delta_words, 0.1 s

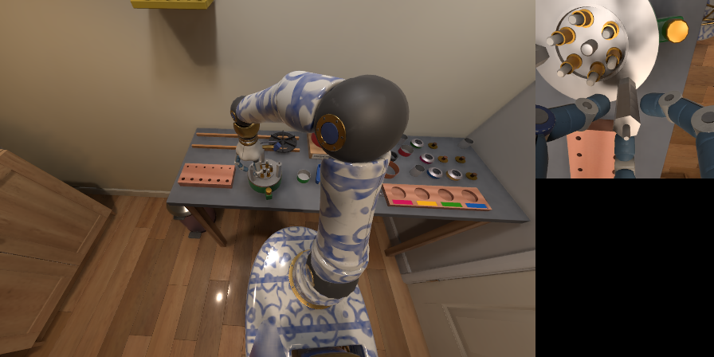R -59 540 412, 1 100 1, -48 1 -88, 30, tips 0 -22 146, 20 12 147, -20 11 146. Base. Camera 670, 0 83 56, 100 0 0

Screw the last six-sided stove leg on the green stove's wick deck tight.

R right 0 ccw 13 close 8t500505500i495497500m504498500 B500500500
